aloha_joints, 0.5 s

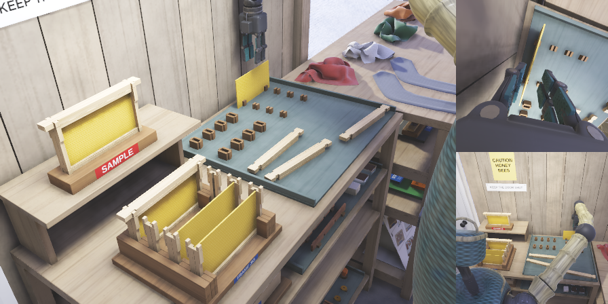R joints 118 37 38 54 -51 -79 -88, 936 -528 1028, -1 0 -100, -100 -1 1, 34. Torso joints 611. Base. Camera 83 707 1614, 53 -65 -55, -80 -60 -5
[2.059, 0.647, 0.661, 0.939, -0.897, -1.377, -1.540, 0.30, 0.611, 0.000, 0.000, 0.000]

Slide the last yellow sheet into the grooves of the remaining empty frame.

[2.048, 0.650, 0.649, 0.956, -0.906, -1.338, -1.531, 0.30, 0.611, 0.000, 0.000, 0.000]
